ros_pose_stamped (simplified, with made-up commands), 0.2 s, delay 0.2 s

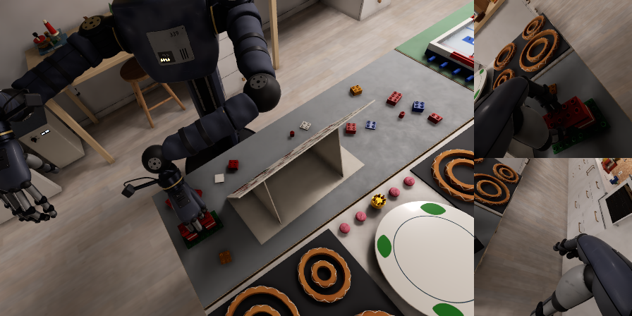R 610 -226 334, 0 0 -100, 97 25 0, 96, tips 15 -12 123, 21 106 124, 4 106 125, -13 107 122, -28 104 102. L 618 24 81, 0 0 -100, -87 -50 0, 26, tips 15 -25 124, 24 -66 125, 7 -66 125, -10 -43 56, -22 -42 51. Base. Camera 893 267 796, -55 -12 -83, 4 98 -17
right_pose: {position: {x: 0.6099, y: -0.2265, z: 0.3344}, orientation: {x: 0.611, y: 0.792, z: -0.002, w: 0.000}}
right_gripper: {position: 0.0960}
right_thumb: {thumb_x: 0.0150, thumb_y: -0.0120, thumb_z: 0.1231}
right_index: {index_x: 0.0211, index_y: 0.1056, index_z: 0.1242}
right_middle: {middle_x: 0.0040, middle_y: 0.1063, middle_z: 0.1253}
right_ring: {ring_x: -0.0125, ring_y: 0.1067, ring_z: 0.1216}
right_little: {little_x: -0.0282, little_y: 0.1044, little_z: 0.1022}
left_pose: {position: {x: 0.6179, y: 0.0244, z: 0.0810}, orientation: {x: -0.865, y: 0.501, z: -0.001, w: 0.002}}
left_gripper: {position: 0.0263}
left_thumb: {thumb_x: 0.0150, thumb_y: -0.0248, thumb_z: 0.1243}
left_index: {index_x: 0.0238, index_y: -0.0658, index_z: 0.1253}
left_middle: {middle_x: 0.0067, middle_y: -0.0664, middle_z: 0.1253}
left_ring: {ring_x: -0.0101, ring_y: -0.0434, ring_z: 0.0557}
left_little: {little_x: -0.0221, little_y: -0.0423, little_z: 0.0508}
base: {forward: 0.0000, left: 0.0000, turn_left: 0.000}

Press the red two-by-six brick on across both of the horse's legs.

right_pose: {position: {x: 0.6098, y: -0.2262, z: 0.3345}, orientation: {x: 0.611, y: 0.792, z: -0.002, w: 0.000}}
left_pose: {position: {x: 0.6169, y: 0.0256, z: 0.0751}, orientation: {x: -0.865, y: 0.501, z: -0.001, w: 0.002}}
left_gripper: {position: 0.0114}
left_thumb: {thumb_x: 0.0170, thumb_y: -0.0446, thumb_z: 0.1190}
left_index: {index_x: 0.0220, index_y: -0.0556, index_z: 0.1224}
left_middle: {middle_x: 0.0062, middle_y: -0.0568, middle_z: 0.1220}
left_ring: {ring_x: -0.0102, ring_y: -0.0436, ring_z: 0.0556}
left_little: {little_x: -0.0218, little_y: -0.0423, little_z: 0.0507}
base: {forward: 0.0001, left: 0.0000, turn_left: 0.000}
